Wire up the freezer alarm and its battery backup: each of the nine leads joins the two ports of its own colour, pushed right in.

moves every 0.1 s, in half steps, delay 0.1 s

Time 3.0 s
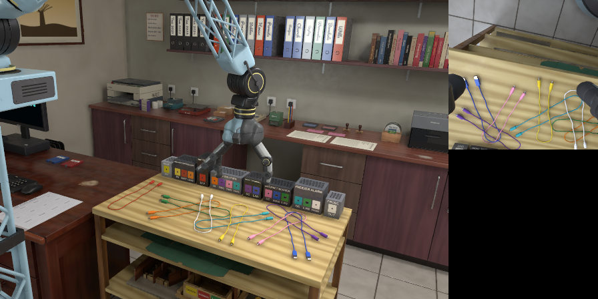C517 R515596517500600500404500529117t500427676i530622659m500567678r470622659e453436479

R465460601501490502500t500507500m500489500
R466460603500490500500t500508500m500488500
R464460605500490500500t500508500m500488500
R466458605500490500500t500509499m500488497
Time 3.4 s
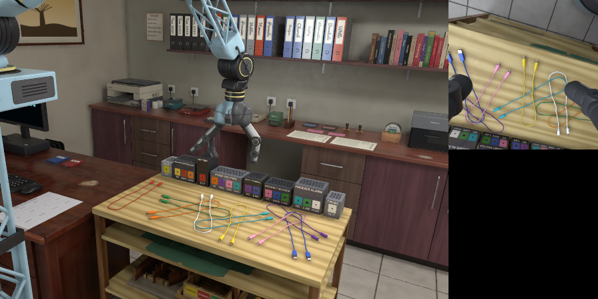C517 R509589535500600500403500523098t500433676i530622659m500554678r470622659e451431487

R466460603501490502500t500509500m500488492
R465460601501490502500t500509500m500489488
R463460601500490500500t500509500m500490485
R457462601500490500500t500509500m500490490
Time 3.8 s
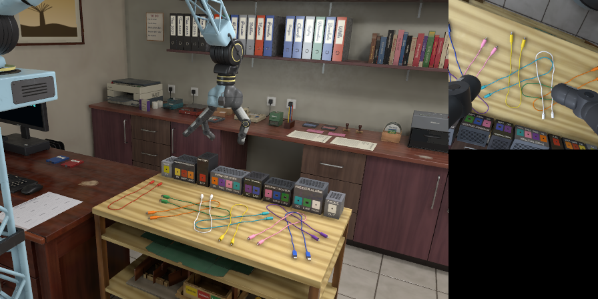C517 R501579559500600500401500515070t500444676i530622659m500537666r470622659e447425502

R450462599500490500500t500510496m500490494e482482542
R440466591501490502500t500511491m500490499e482482540
R432470585502490501500t500511486m500494499e476478542
R422474579502490499500t500510485m500495500e470474543
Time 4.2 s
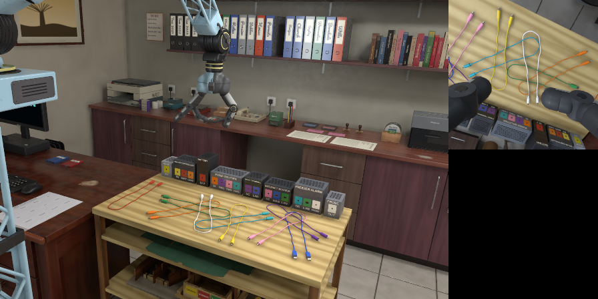C517 R489572578500600500400500508045t500458668i530622659m500526660r470622659e443420512

R412478572500490500500t500510490m500495500
R407480563500490500500t500509495
R404482559500490500500t500507499
R401484556501490502500t500506500
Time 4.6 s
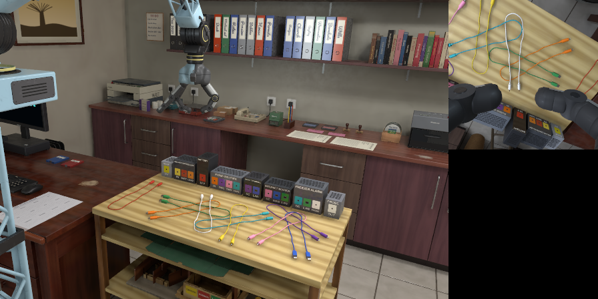C517 R470568592501600500400501501029t500469657i530622659m500521660r470622659e435414521

R399486557501490502500t500505501
R401486556501490502500t500506500
R401484556500490500500t500505500
R399484555500490500500t500500499i500502498m500498499r500502498
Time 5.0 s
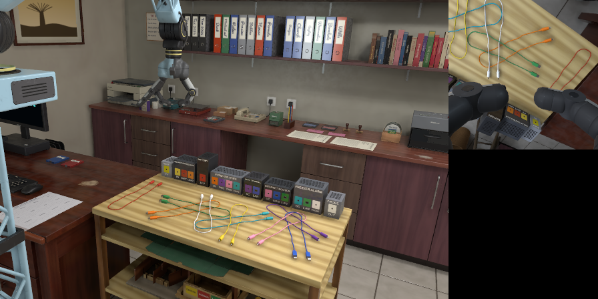C517 R452565602500600500400500495024t500474658i530622659m500521660r470622659e429411527

R399484557500490500500t500502498i500500499m500494497r500500499
R399486555501490502500t500502500i500503498m500499500r500503498
R401486556501490502500t500502499i500502498m500497499r500502498e473492538
R401486556501490502500t500501501i500505496m500503502r500505496e471494539
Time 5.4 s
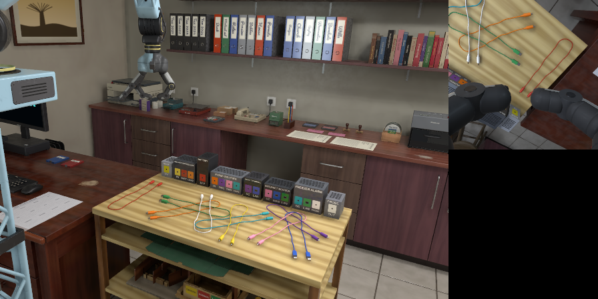C517 R432562614500600500401501488018t500476657i530622660m500518659r470622660e421407536

R401486556500490500500e468496542
R403484554500492500500i500501499m500503501r500501499
R408484550
R419488545i500502498r500502498
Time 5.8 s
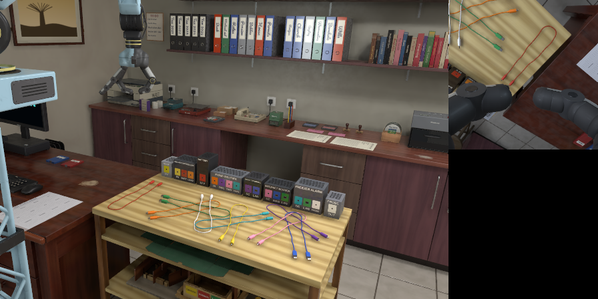C517 R409559626501600500402501482020t500477658i530623659m500520660r470623659e412405547

R430490540
R442492532
R453492525
R469494517
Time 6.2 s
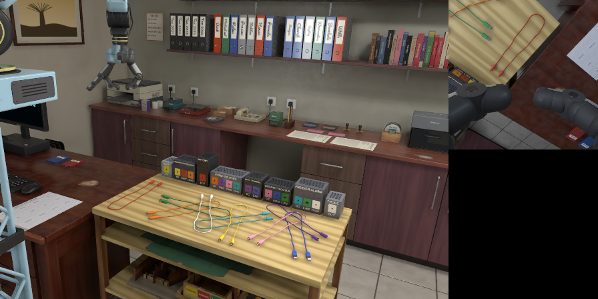C517 R398557633501600500402501482021t500477658i530623659m500520660r470623659e408405552

hold
hold
hold
hold
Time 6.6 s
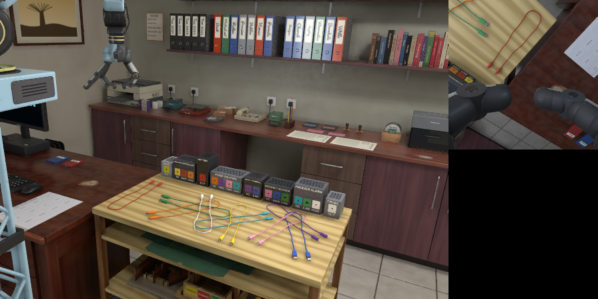C517 R395557634500600500402500482021t500477658i530623659m500521660r470623659e406405553

B500500498
B500500494
R500500500 B500500488
B500500481
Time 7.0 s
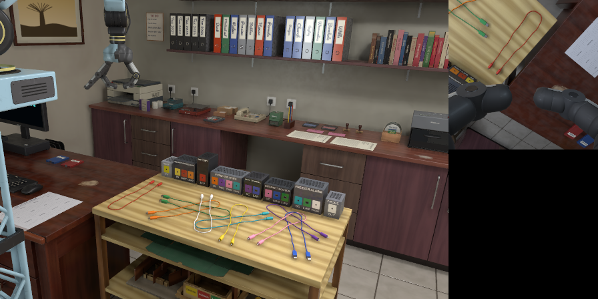C517 R397557634500600500401500483021t500477658i530623659m500521660r470623659e407405552

B500500474
R502500499 B500500467
R504500499 B500500462
B500500456
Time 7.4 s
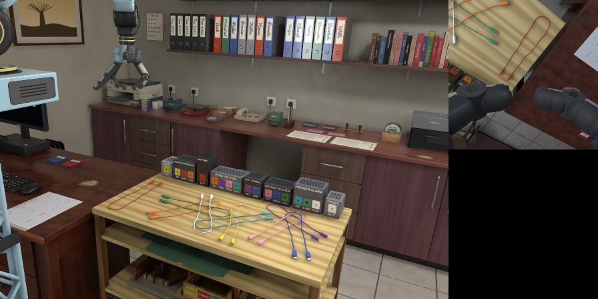C517 R411557628500600500400500492021t500477658i530623659m500521660r470623659e413405546

B500500451
B500500445
B500500441
B500500436
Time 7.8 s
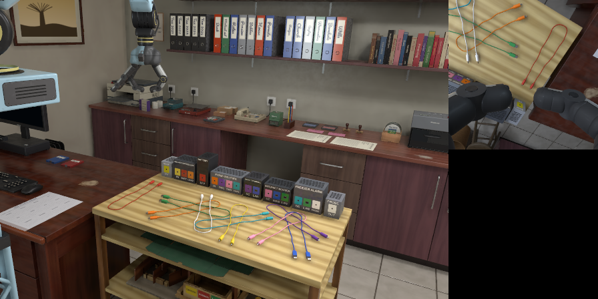C517 R432557616500600500400500507021t500477658i530623659m500521660r470623659e422405535

R501500498 B500500432
B500500428
B500500425
B500500422
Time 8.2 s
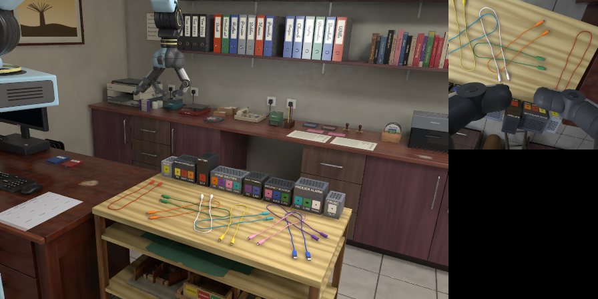C517 R454557598500600500403500525021t500477658i530623659m500521660r470623659e429405522

B500500420
B500500418
B500500416
B500500415
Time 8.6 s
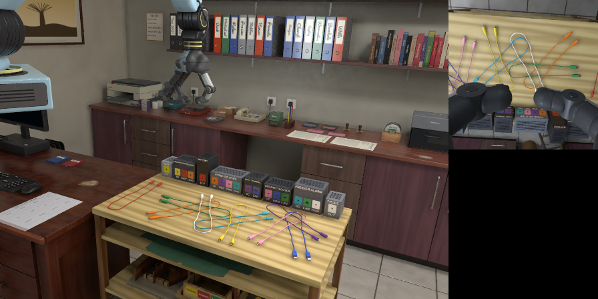C517 R478557569500600500411500546021t500477658i530623659m500521660r470623659e435405502

B500500415
B500500415
B500500416
B500500417
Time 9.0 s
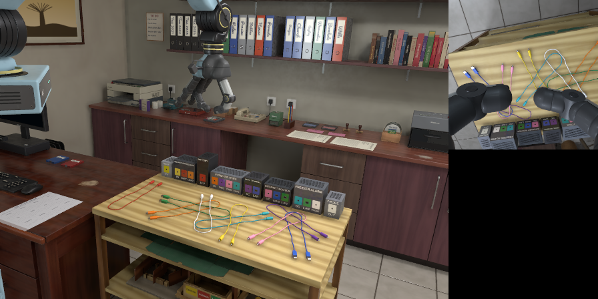C517 R496557529500600500427500569021t500477658i530623659m500521660r470623659e437405473

B500500419
B500500421
B500500423
B500500426
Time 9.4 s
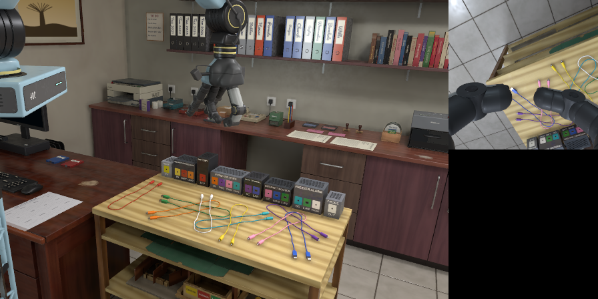C517 R502557493500600500445500583021t500477658i530623659m500521660r470623659e432405451

B500500430
B500500434
B500500438
B500500443
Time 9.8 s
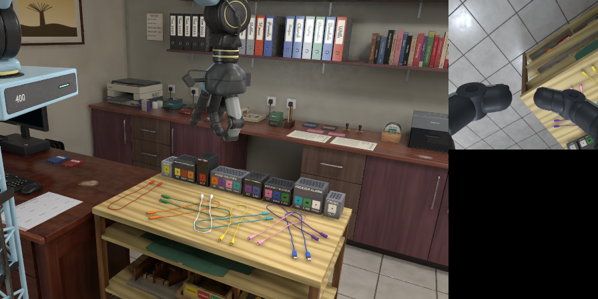C517 R501557462500600500462500593021t500477658i530623659m500521660r470623659e424405435

B500500448
R501500502 B500500454
B500500459
B500500465
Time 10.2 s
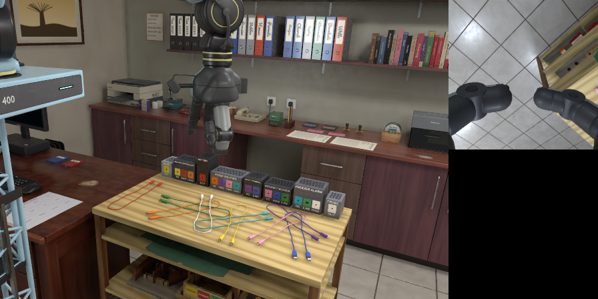C517 R497557440500600500475500597021t500477658i530623659m500521660r470623659e417405424

B500500471
R501498502 B500500478
B500500484
R501500504 B500500490
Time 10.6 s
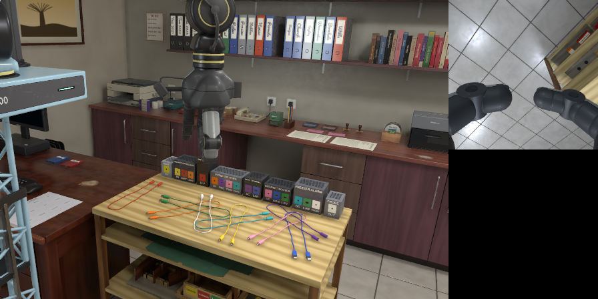C517 R493557430500600500482500598021t500477658i530623659m500521660r470623659e412405419

B501500497
B506500507
B514500519
B524501531
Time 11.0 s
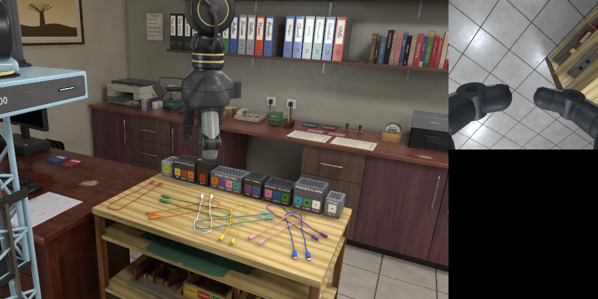C517 R496556432501600500481500598021t500477658i530623659m500521660r470623659e416405419

R505502503 B532501542
R505502503501498502500 B540502551
R502500501 B547502560
R501500502 B553503567
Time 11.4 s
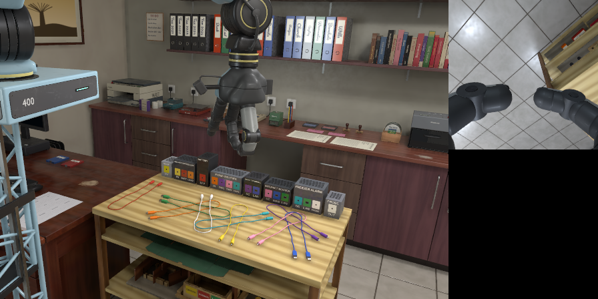C517 R517557450500600500466500594021t500477658i530623659m500521660r470623659e439406426

B557504573
R501500504 B559504576
B560504576
B560504575
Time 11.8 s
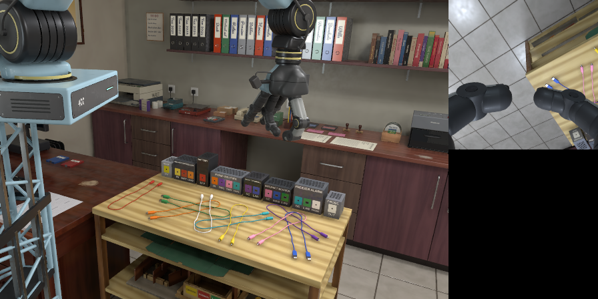C517 R541557478500600500449500586021t500477658i530623659m500520660r470623659e465405437

B558504574
B554504569
B549503563
B544503555
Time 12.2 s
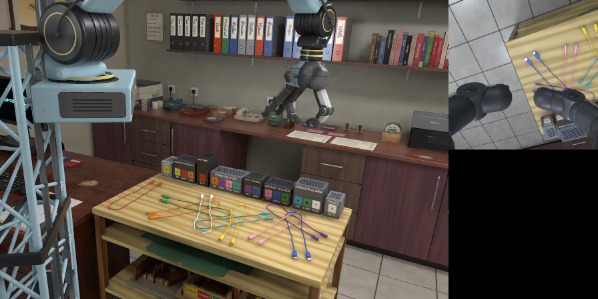C517 R562557518500600500431500572021t500477658i530623659m500521660r470623659e500406464

B536502545
R499500498 B528502535
B519501523
R496498495 B510501512
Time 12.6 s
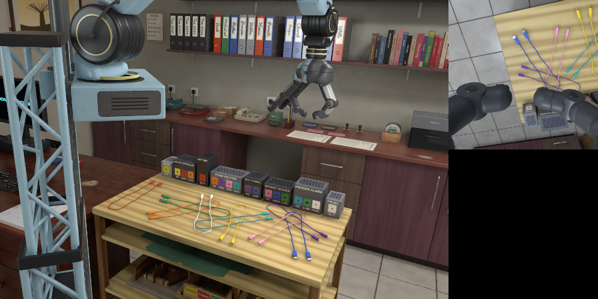C517 R569557537499600500424500564021t500477658i530623659m500521660r470623659e512406476

hold
R498498494
hold
hold
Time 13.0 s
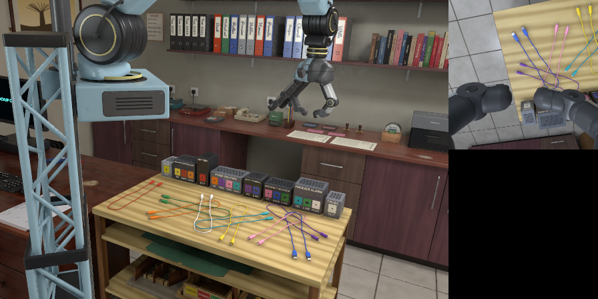C517 R569557538500600500423500564021t500477658i530623659m500521660r470623659e514406478

hold
hold
hold
B500500500
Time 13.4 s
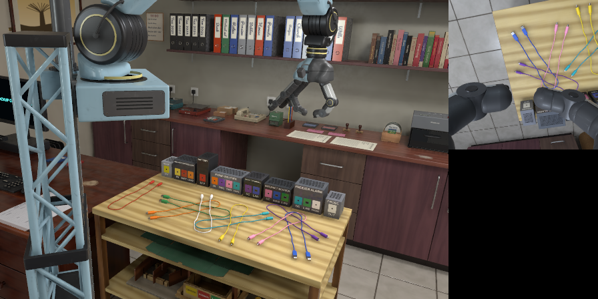C517 R569557538500600500423500564021t500477658i530623659m500521660r470623659e514405478

R500506500
R500512500e500514500
R500522500e498524501
R500528500e498532499
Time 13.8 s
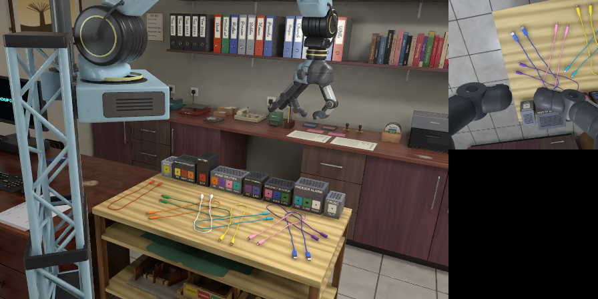C517 R569559538500600500423500564021t500477658i530623659m500521660r470623659e514408478

R500536500e500536500
R500544500e502542501
R500552500e505546503
R500552500e504546501
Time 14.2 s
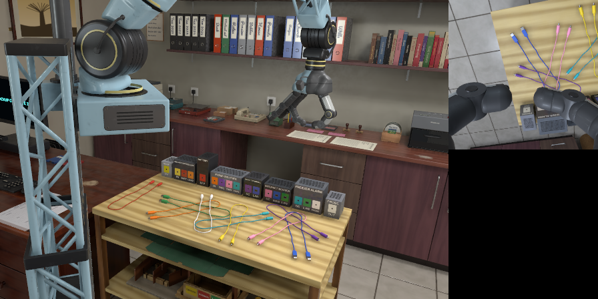C517 R569567538500600500423500564021t500477658i530623659m500521660r470623659e514414478

R500548500e502546501
R500542500e500544500
R500540500e498542501
R500542500e500542500
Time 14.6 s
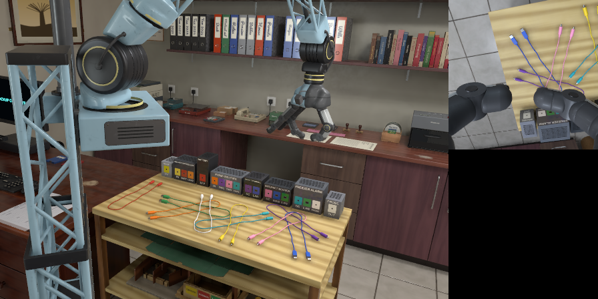C517 R569578538500600500423500564021t500477658i530623659m500521660r470623659e515426479

R500542500e500542500
R500542500e500542500
R500540500e498542499
R498542501e500544500
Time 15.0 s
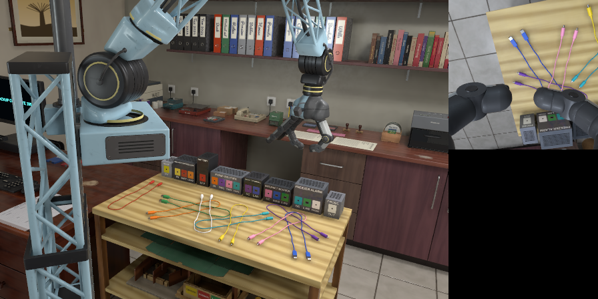C517 R569587538500600500423500564021t500477658i530623659m500521660r470623659e515435479

R498542501e500542500
R500542500e500542500
R500540500e498542501
R500544500e500544500
